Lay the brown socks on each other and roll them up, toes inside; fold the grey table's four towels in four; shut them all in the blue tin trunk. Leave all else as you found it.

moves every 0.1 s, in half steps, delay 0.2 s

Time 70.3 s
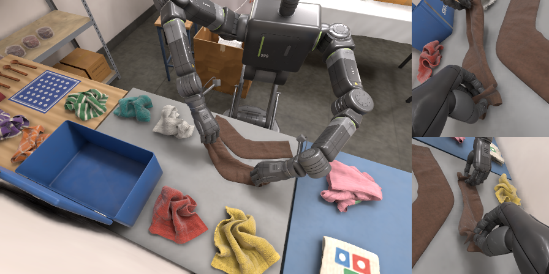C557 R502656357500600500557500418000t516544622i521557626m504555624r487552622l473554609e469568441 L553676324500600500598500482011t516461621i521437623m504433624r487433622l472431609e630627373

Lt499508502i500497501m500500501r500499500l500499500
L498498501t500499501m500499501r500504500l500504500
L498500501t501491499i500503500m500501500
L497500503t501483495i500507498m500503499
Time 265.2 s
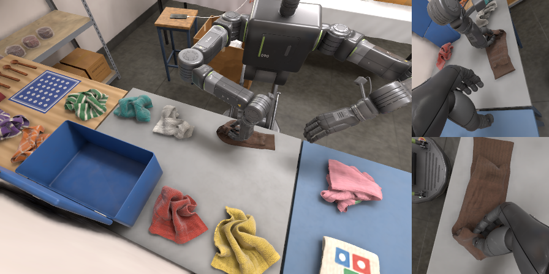C557 R528669377442563552547577458001t515539624i521554625m504555626r487549622l473550609e483613410 L600643353500600500600500501055t514488625i521418625m504418626r487418622l472415609e687614391

R500506500
hold
hold
hold
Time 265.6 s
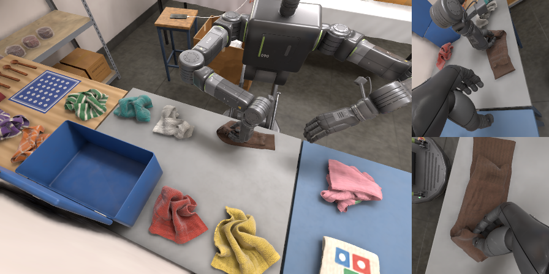C557 R528671377442563552547577458001t515539624i521554625m504555626r487549622l473550609e484613410 L600643353500600500600500501055t514488625i521418625m504418626r487418622l472415609e687614391

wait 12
R500498503497500497500
R501500502495500494500t501507498i499496499m501498499r500501500l500501501
R502500499491500489500t501500499i500502499m500503499r500508500l499507501
R502500499487500488500t500493500i500508500m500508500r500510500l499515501
R500498500485500486500t500491500i500509500m500509500r500513500l500512500
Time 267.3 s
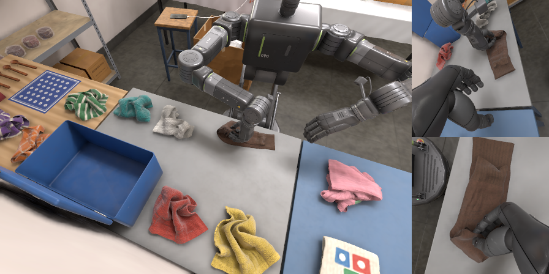C557 R529671377444566550549575456001t515538624i521555626m504555626r487549622l472551609e483614410 L600643353500600500600500501055t514488625i521418625m504418626r487418622l472415609e687614391

R500498503486500483500t500492500i500507500l501506499
R498496504486500483500t500496500i500503500l501504499
R497496503484500482500t500499500r500502500
R497498503484500482500
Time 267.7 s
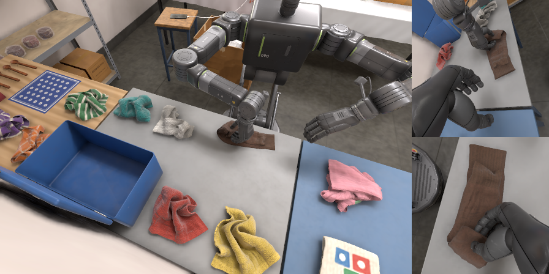C557 R529671376452576543557565449019t515530624i521564625m504564625r487563622l472564609e478615413 L600643353500600500600500501055t514488625i521418625m504418626r487418622l472415609e687614391

R498498501484500482500
R500498503484500485500
R498498504484500485500e471504528
R498498504484500482500
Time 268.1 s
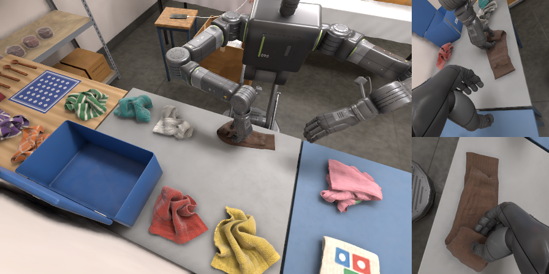C557 R530671376463587533565550442020t515529624i521564625m504565626r487564622l473567609e470617420 L600643353500600500600500501055t514488625i521418625m504418626r487418622l472415609e687614391

R497498503484500482500t500497500i500503500m500503500r500503500l500503500
R497498503484500482500t500493500i500507500m500507500r500507500l500507500
R497498503486500483500i500506500
R500500503486500483500
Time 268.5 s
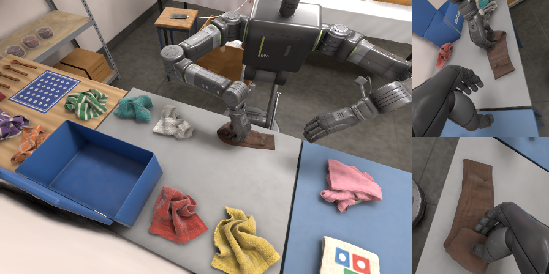C557 R530672375472593524569537438024t515528624i521566625m504566626r487566622l473569609e465618425 L600643353500600500600500501055t514488625i521418625m504418626r487418622l472415609e687614391

R500500503486500483500t500498500
R500500503484500482500
R498500501483500483500
R498502501483502483500t501499501
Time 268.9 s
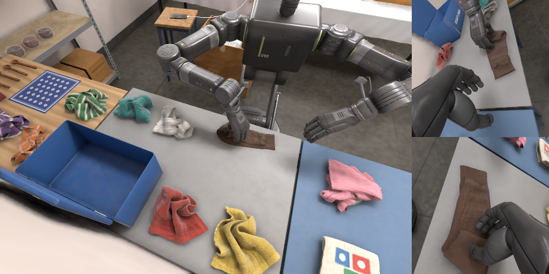C557 R530672375485598513573520435034t515522624i521571625m504571626r487571622l473574609e459622433 L600643353500600500600500501055t514488625i521418625m504418626r487418622l472415609e687614391

R500500503484500482500t501496501i500503500m500503500r500503500l500503500
R498500501486500483500t501493500i500505500m500505500r500506500l500505500
R498500501486500483500t501493500
R500502503484500482500
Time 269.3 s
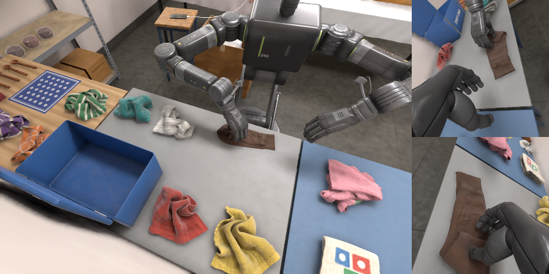C557 R531672375496600503574505433038t515520625i521573625m504573626r487573622l473575609e456624439 L600643353500600500600500501055t514488625i521418625m504418626r487418622l472415609e687614391

R498502504484500482500i500501500l500501500
R498502504488500486500
R498504504492500491500t500498500
R500506503495500494500
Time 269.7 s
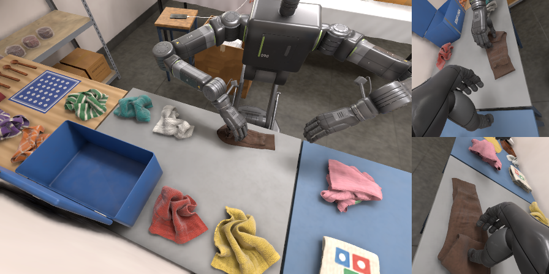C557 R531672374508599493574490434046t515516624i521576625m504576626r487577622l472579609e452627446 L600643353500600500600500501055t514488625i521418625m504418626r487418622l472415609e687614391

Rt500499500
hold
Rt501500500
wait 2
R500504503
R500502503t501500501
R500496503
R500492503499500498500
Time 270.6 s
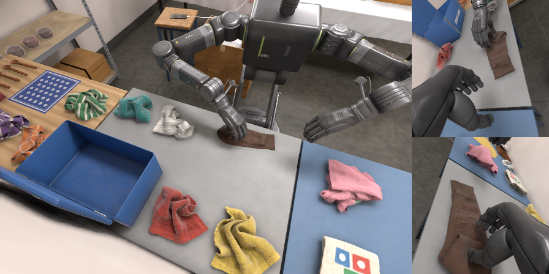C557 R531672374511599490574485434045t515516624i521576625m504576626r487577622l472579609e451628449 L600643353500600500600500501055t514488625i521418625m504418626r487418622l472415609e687614391

R498486504
R498484504499500498500
R498480504497500497500t500501500
R498480504e495488507
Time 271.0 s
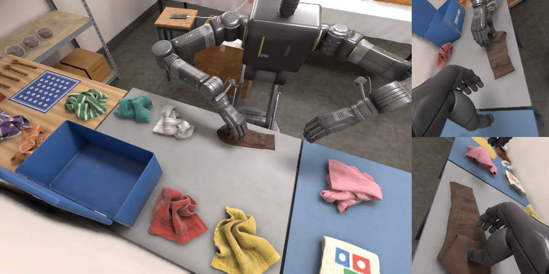C557 R531670375511599489574484434045t515516625i521576625m504576626r487577622l472579609e451627449 L600643353500600500600500501055t514488625i521418625m504418626r487418622l472415609e687614391

R498478504497500497500e495486507
R498478504
R498480504499500498500
R498480501499500498500
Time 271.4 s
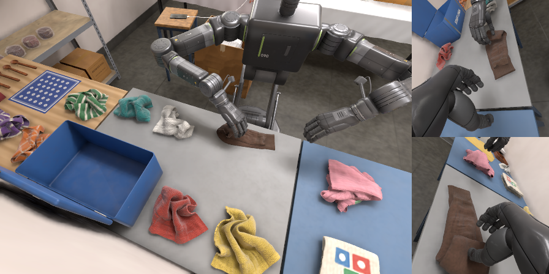C557 R530666375513598488573482434044t515517625i521576625m504576626r487577622l472579609e450625451 L600643353500600500600500501055t514488625i521418625m504418626r487418622l472415609e687614391

R498484501
R498488501499500498500
R500492503
hold
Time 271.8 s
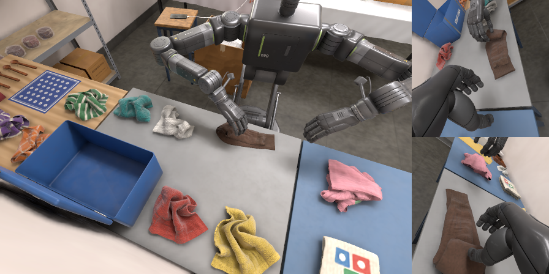C557 R530663375514598487573481434044t515517625i521576625m504576626r487577622l472579609e450624451 L600643353500600500600500501055t514488625i521418625m504418626r487418622l472415609e687614391

hold
hold
hold
hold
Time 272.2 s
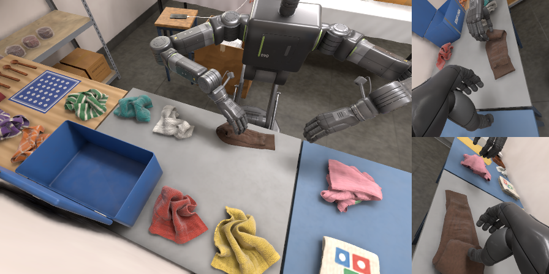C557 R530662375514598487573480435044t515517625i521576625m504576626r487577622l472579609e450624452 L600643353500600500600500501055t514488625i521418625m504418626r487418622l472415609e687614391

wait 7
R497500505499500498500t500505500i500495500m500495500r500495500l500496500
R492502509497502497500t500505499i500498500m500498500
R486504515495502494500t500502500i500498500m500498500r500498500l500498500
R483506520491504492500t500503500i500499500m500499500r500499500l500499500
R478506524488504489500t500506499i500496499m500497499l500499500
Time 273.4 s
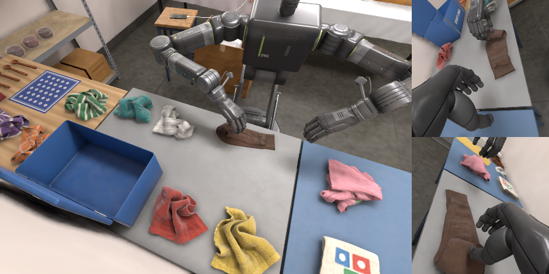C557 R529663376516598485572479434037t516521624i521573625m504574626r487573622l472575609e449624453 L600643353500600500600500501055t514488625i521418625m504418626r487418622l472415609e687614391

R475508527490504488500t500502500i500498500m500498500
R475508527490504488500t499498500
R477508525488504489500
R477508525488504489500i500501500
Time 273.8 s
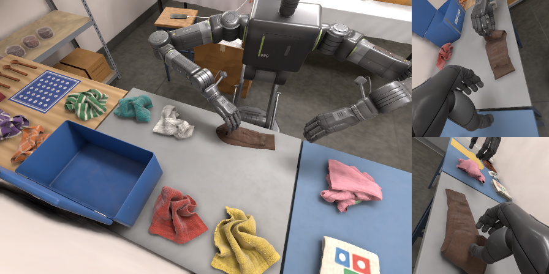C557 R524664381523594477568467434033t515524624i521571625m504571625r487573622l472574609e446625466 L600643353500600500600500501055t514488625i521418625m504418626r487418622l472415609e687614391

R476510524491504489500m500501500l500501500
R481512521492502491500t500499500i500501500
R487512516493502492500
R494514508495502494500
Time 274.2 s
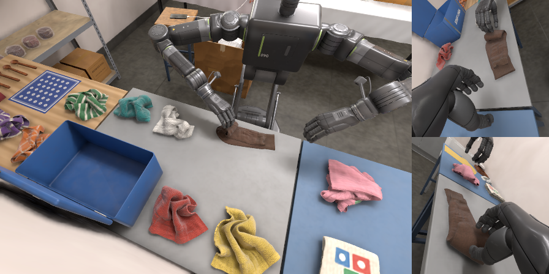C557 R520667385529591470564458435035t515522624i521572625m504572626r487573622l472575609e444623477 L600643353500600500600500501055t514488625i521418625m504418626r487418622l472415609e687614391

R497514503496502495500
R498516501496500498500
R500516503496500498500
R501514504497500497500
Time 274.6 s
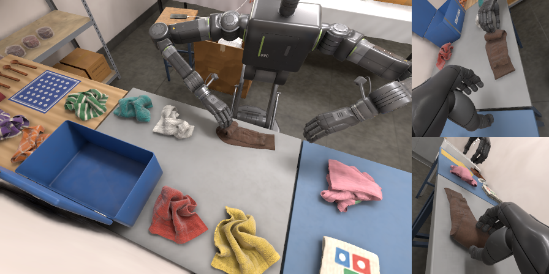C557 R519669386532589467561454436036t515521624i521572625m504572626r487573622l472575609e444624479 L600643353500600500600500501055t514488625i521418625m504418626r487418622l472415609e687614391

R500512503497500497500
R501508502
R501506502499500498500
hold
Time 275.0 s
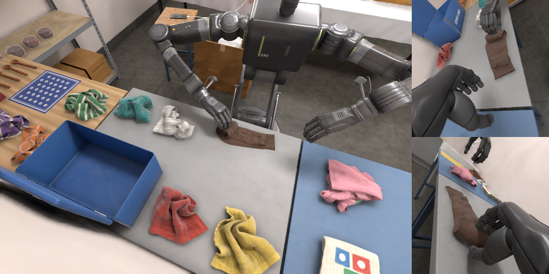C557 R519672386534587465561451437036t515521624i521572625m504572626r487573622l472575609e445625480 L600643353500600500600500501055t514488625i521418625m504418626r487418622l472415609e687614391

hold
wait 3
R502498499m500500499
hold
R501498502
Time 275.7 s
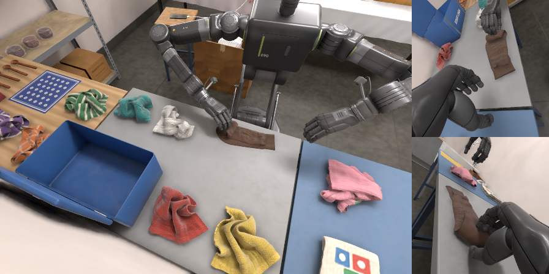C557 R519673386534587465560451437036t515521624i521572625m504573626r487573622l472575609e445626480 L600643353500600500600500501055t514488625i521418625m504418626r487418622l472415609e687614391

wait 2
Rm500500501
Rt500502500i500499500m500501501r500497500l500496500
R503500500497500500500t501506499i500497500m500499500r500495500l500494500
R504500499t500502500i500498500m500497500r500498500l500498500
R505500496497500497500t500501500m500499500r500497500l500497500
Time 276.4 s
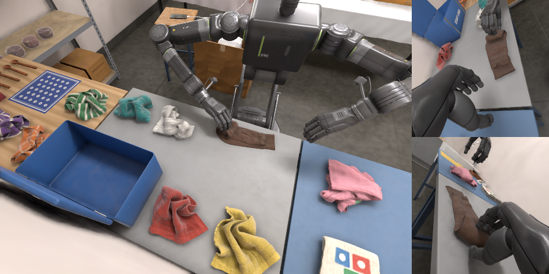C557 R519673386534587464560450438034t515523624i521571625m504573625r487570622l472572609e445626480 L600643353500600500600500501055t514488625i521418625m504418626r487418622l472415609e687614391

R503500497t500505499i500497499m500498499r500497500l500497500
R504502499497500497500t500503500i500496500m500495500r500498500l500498500
Rt500503500i500496500r500497500l501498500
R504502499497500497500t500502501i500496501m500496501
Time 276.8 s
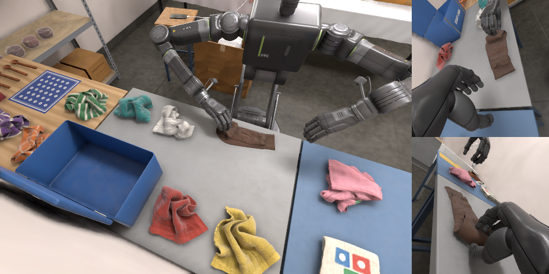C557 R519674385536586463559449438028t515527624i521569625m504571625r487567622l472569609e445627479 L600643353500600500600500501055t514488625i521418625m504418626r487418622l472415609e687614391

R504502499497500497500t500503500i500495500m500495500r500497500l500497500
R504502499496500498500t500499500i500499500m500499500r500497500l500496500
R502502499496500498500t500505499i500497499m500497499r500494500l500494500
R502502499496500495500t501509498i500495499m500497499
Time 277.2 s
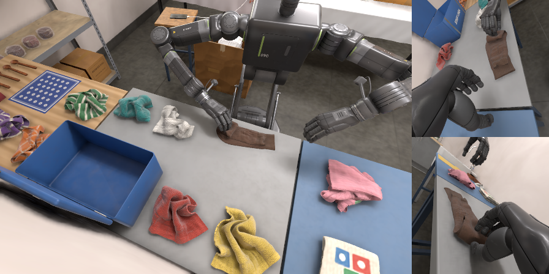C557 R520674385537584461559446439021t515529624i521564626m504565626r487564622l472566609e445628479 L600643353500600500600500501055t514488625i521418625m504418626r487418622l472415609e687614391

R504502499495500494500
R504502499495500494500
R503502500495500497500t500505499i500496499m500497499l500499500
Rr500498499
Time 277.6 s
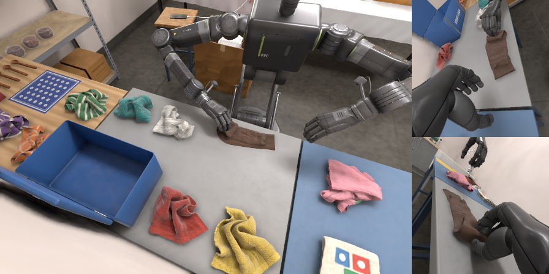C557 R521674384540582458557442441014t516534623i521562625m504564625r487559622l473561609e446631480 L600643353500600500600500501055t514488625i521418625m504418626r487418622l472415609e687614391

R501500502499500498500l500499500
Rt500505499i499496499l500499500
Rr500498500l500499500
Rm500497500
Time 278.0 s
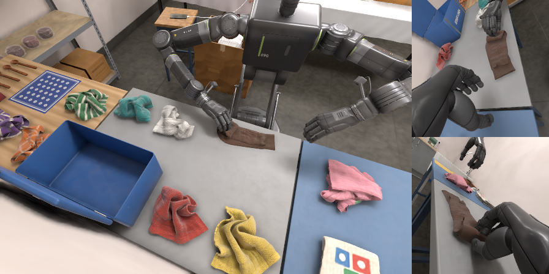C557 R521674384541580457556440442012t516535623i521562625m504563625r487559622l472560609e446634481 L600643353500600500600500501055t514488625i521418625m504418626r487418622l472415609e687614391

Ri500496499l500499500
Ri500495499
Rt500505499r500498500l500499500
Rm500497499
Rt500506498l500499500
Ri500495499r501498499
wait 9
R503498500503498503500
R504496499505498506500
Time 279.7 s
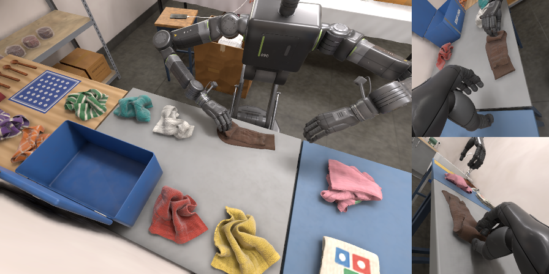C557 R521674384541580457556440442011t516535623i521560626m504561625r488557622l472557609e447634481 L600643353500600500600500501055t514488625i521418625m504418626r487418622l472415609e687614391

R506490498512496511500
R507486496516496515500
R509482495518494518500
R510482494518494518500
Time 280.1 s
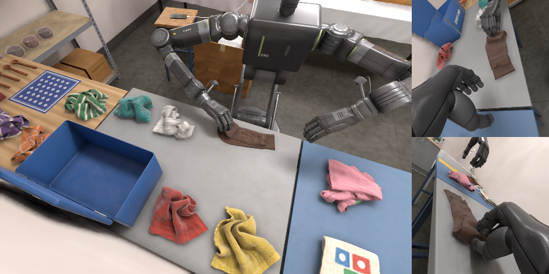C557 R522673383537586463561448440010t516535623i521560626m504561625r488556622l472557609e445628476 L600643353500600500600500501055t514488625i521418625m504418626r487418622l472415609e687614391

R509482495520496520500
R510482494518496521500r500499500
R510484494518494521500t500506499
R512486492518494521500m500498500
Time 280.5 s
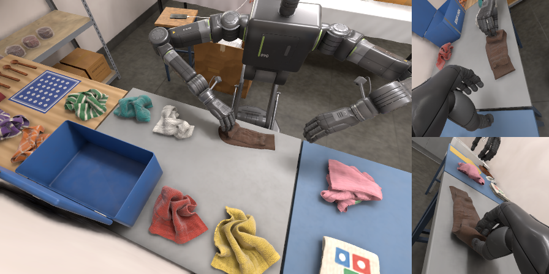C557 R523671383527593475568463437009t516536623i521559625m504560625r488556622l472557609e445625470 L600643353500600500600500501055t514488625i521418625m504418626r487418622l472415609e687614391

R512486492518494521500r500499500l500499500
R512486492518494521500t500506498i500495498m501497499r500498500
R512486492518494521500t500507498l500498500
R513488494518494521500
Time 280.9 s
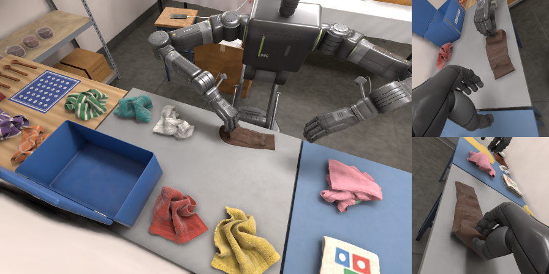C557 R525668381513598488575482436008t516536624i521559625m504560625r488555622l472557609e447623460 L600643353500600500600500501055t514488625i521418625m504418626r487418622l472415609e687614391

R513490494518494521500
R513490494517494523500
R515492493517492523500
R516494491517492523500
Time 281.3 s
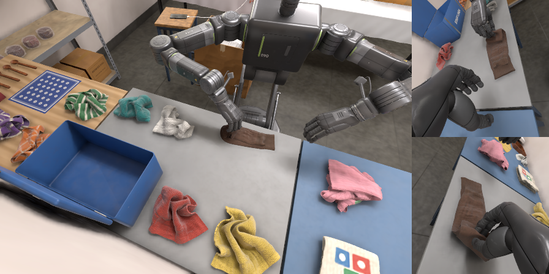C557 R526667380498600501579502438007t516536624i521558625m504559625r488554622l472555609e450621448 L600643353500600500600500501055t514488625i521418625m504418626r487418622l472415609e687614391

R516496491515494521500
R516494494514494522500e535476443
R516496494515494524500e538474443
R516496494515494524500
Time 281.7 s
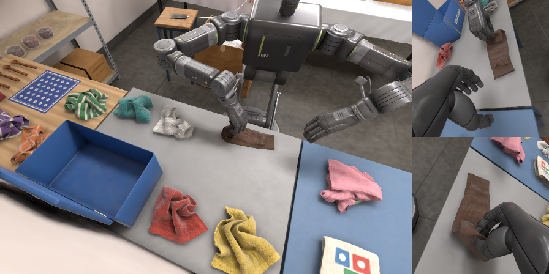C557 R529666378482598512580521444007t516536624i521558625m504559625r488554622l472555609e457618436 L600643353500600500600500501055t514488625i521418625m504418626r487418622l472415609e687614391

R516498491515492521500
R516498491514492522500
R518500493515492524500
R519502494512492524500
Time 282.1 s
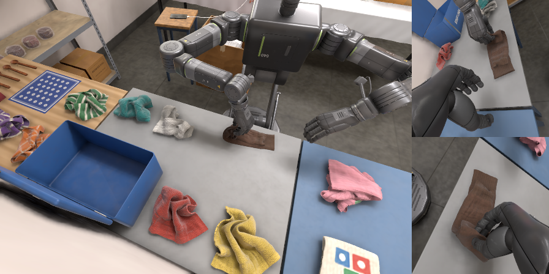C557 R532665377466592521578540451007t516537624i521558625m505559625r488554622l472555609e465613425 L600643353500600500600500501055t514488625i521418625m504418626r487418622l472415609e687614391

R520504493512492524500
R519504491512492524500
R519504491512492524500
R518506493512492524500e560478462
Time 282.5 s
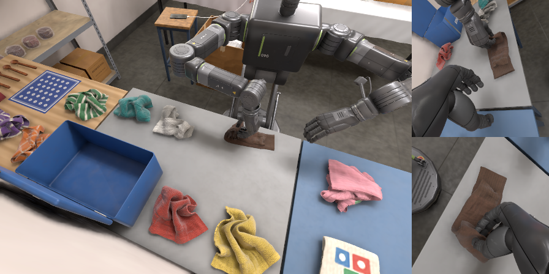C557 R535666375448581528571559461007t516537624i521558625m505559625r488554622l472555609e478610413 L600643353500600500600500501055t514488625i521418625m504418626r487418622l472415609e687613391

R518506493511492519500e555480469
R516506494509492516500e549490474
R516508497506492513500e541500480
R514510498503490510500
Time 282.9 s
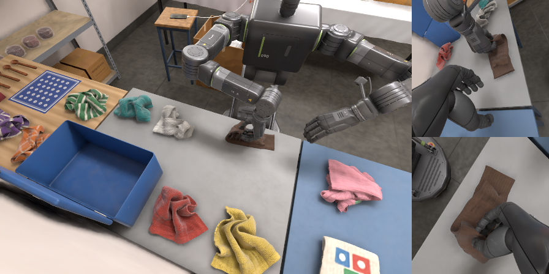C557 R538667374437571531564570469007t516537624i521558625m505559625r488554622l472555609e487607408 L600643353500600500600500501055t514488625i521418625m504418626r487418622l472415609e687614391

R513508497504490507500
R511510498502492506500
R509506498502494506500
R506504500
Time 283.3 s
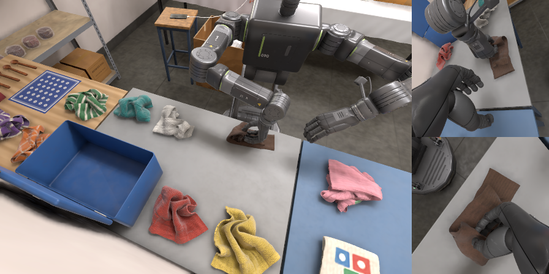C557 R541669373430566529561576475007t516537624i521558625m505559625r488554622l472555609e495607404 L600643353500600500600500501055t514488625i521418625m504418626r487418622l472415609e687614391

hold
hold
hold
hold
hold
